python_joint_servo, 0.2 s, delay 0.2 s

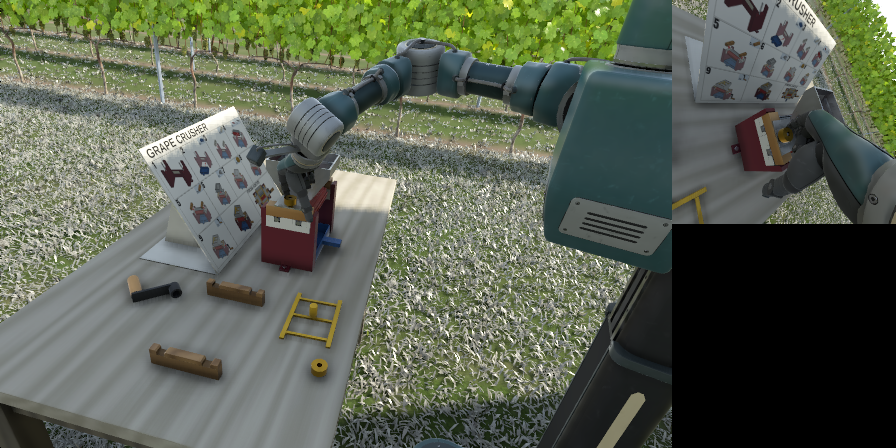R joints 92 13 -104 95 61 -101 111, 539 3 953, -11 -17 -98, 84 -54 0, 64, tips 15 -6 124, 15 103 124, 6 43 74, -10 40 66, -22 39 59. Torso joints 717. Base. Camera 145 640 1325, 38 -79 -48, -88 -47 8
arm.servo_j([1.611, 0.227, -1.822, 1.659, 1.070, -1.766, 1.937])
arm.gripper.move(0.064)
arm.move_thumb(0.015, -0.006, 0.124)
arm.move_index(0.015, 0.103, 0.124)
arm.move_middle(0.006, 0.043, 0.074)
arm.move_ring(-0.010, 0.040, 0.066)
arm.move_little(-0.022, 0.039, 0.059)
torso.move(0.717)
base.move(0.000, 0.000, 0.000)

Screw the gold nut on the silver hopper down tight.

arm.servo_j([1.614, 0.236, -1.827, 1.652, 1.060, -1.749, 1.907])
arm.gripper.move(0.061)
arm.move_index(0.015, 0.096, 0.126)
arm.move_middle(0.006, 0.044, 0.074)
